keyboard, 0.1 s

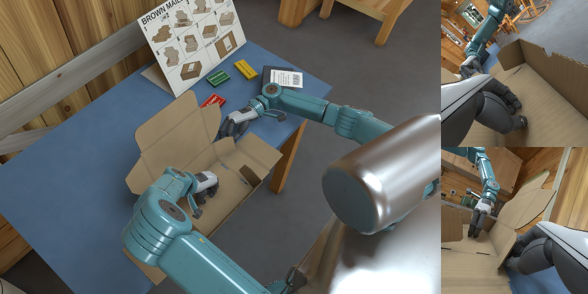R 56 975 691, -36 70 -61, -80 -57 -18, 0, tips 14 43 124, 22 52 125, 4 52 124. L -11 985 501, 2 100 -2, -65 0 -76, 15, tips 17 -32 124, 21 -62 125, 4 -62 125. Base. Camera 1823, 3 82 57, 100 -3 0

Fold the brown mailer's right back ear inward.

R> d2 r6 s10 e2 j2 L> z8 middle -1 -1 0
